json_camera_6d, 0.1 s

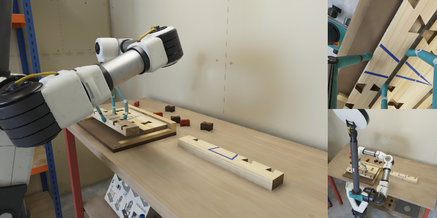R -220 40 1045, 2 97 25, 81 -16 56, 83, tips 0 -31 198, 46 33 199, -46 33 199. Base. Camera 1215, -2 -97 -26
{"arm": {"position": [-0.220, 0.040, 1.045], "rotation": [-0.586, -0.186, 0.789, 0.810, -0.163, 0.564], "gripper": 0.083, "thumb": [0.000, -0.031, 0.198], "index": [0.046, 0.033, 0.199], "middle": [-0.046, 0.033, 0.199]}, "base": [0.000, 0.000, 0.000]}

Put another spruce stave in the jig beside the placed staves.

{"arm": {"position": [-0.221, 0.046, 1.047], "rotation": [-0.585, -0.167, 0.794, 0.809, -0.194, 0.555], "gripper": 0.068, "thumb": [0.000, -0.018, 0.195], "index": [0.045, 0.027, 0.199], "middle": [-0.046, 0.027, 0.199]}, "base": [0.000, 0.000, 0.000]}
